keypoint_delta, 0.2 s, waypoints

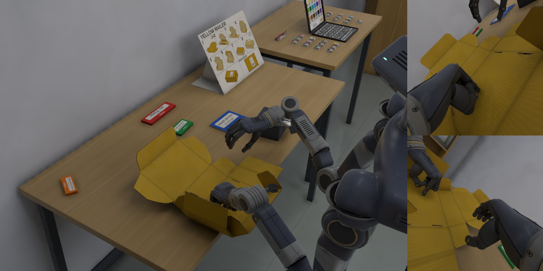R 129 942 1300, -51 84 -16, -77 -53 -35, 52, tips 15 13 124, 21 80 125, 4 80 125, -12 80 122, -28 83 109. L 76 1026 1086, -13 96 24, 47 27 -84, 0, tips 21 -44 80, 17 -47 124, 6 -44 75, -10 -40 66, -22 -39 59. Base. Camera 1040, 0 57 82, 100 -1 0

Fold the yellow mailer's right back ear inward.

R486510517478491515495494502t500500500i500500500m500500500r500499500l500500500 L499508502501502496501502496t500500500i498490503m500501500r500500500l500500500
